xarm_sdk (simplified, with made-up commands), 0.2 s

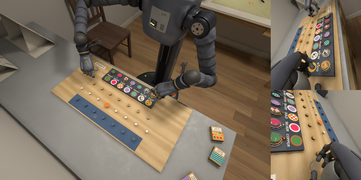R 527 -176 856, 0 0 -100, 53 85 0, 13, tips 18 26 107, 17 65 108, 6 43 67, -10 40 59, -21 40 54. L 375 252 887, 0 -1 -100, -61 79 -1, 24, tips 16 -20 106, 16 -74 107, 6 -44 74, -10 -40 66, -22 -39 59. Base. Camera 785 421 1582, -41 -36 -84, -67 74 1
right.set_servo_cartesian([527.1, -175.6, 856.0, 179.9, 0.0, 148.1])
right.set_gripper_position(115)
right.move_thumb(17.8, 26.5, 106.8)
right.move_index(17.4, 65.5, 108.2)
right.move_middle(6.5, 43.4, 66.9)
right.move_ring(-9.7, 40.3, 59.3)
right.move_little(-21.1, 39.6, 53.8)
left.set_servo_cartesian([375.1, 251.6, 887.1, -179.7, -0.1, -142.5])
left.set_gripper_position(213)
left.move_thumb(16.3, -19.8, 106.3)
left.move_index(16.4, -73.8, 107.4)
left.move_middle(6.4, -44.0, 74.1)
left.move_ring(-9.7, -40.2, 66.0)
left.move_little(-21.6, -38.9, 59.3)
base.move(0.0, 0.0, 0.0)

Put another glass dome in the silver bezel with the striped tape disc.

right.set_servo_cartesian([500.6, -128.1, 859.8, 179.9, -0.1, 148.2])
right.set_gripper_position(0)
right.move_thumb(17.2, 30.2, 104.8)
right.move_index(18.5, 60.0, 105.9)
right.move_middle(6.5, 43.4, 64.4)
right.move_ring(-9.7, 40.8, 57.5)
right.move_little(-21.0, 40.5, 52.2)
left.set_servo_cartesian([375.1, 251.9, 887.0, -179.7, -0.1, -142.5])
left.set_gripper_position(215)
left.move_index(16.2, -73.8, 107.3)
left.move_middle(6.4, -44.0, 74.2)
left.move_ring(-9.8, -40.2, 66.1)
left.move_little(-21.5, -38.9, 59.3)
